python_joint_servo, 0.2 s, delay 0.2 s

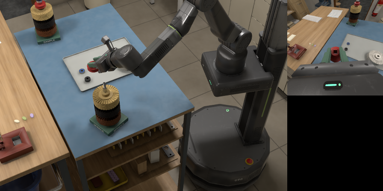R joints -28 44 71 -64 62 -77, 730 125 272, 60 -58 -55, -70 -72 0, 27. Torso joints 475. Base. Camera 730 1383 1428, -11 -66 -74, -98 18 -2
arm.servo_j([-0.491, 0.764, 1.243, -1.117, 1.090, -1.337])
arm.gripper.move(0.027)
torso.move(0.475)
base.move(0.000, 0.000, 0.000)

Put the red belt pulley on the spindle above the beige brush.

arm.servo_j([-0.629, 0.780, 1.113, -1.049, 1.257, -1.381])
arm.gripper.move(0.000)
